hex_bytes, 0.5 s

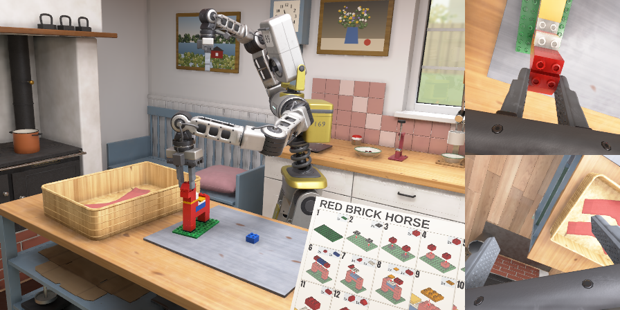R -104 82 1854, 0 100 0, 5 0 -100, 110. L -135 435 1324, 8 100 2, 89 -6 -45, 30. Base. Camera 618, 1 24 97, 100 -3 0

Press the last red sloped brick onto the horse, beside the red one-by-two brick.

8008008008008008000007F780589B89676C7FED0A800800800
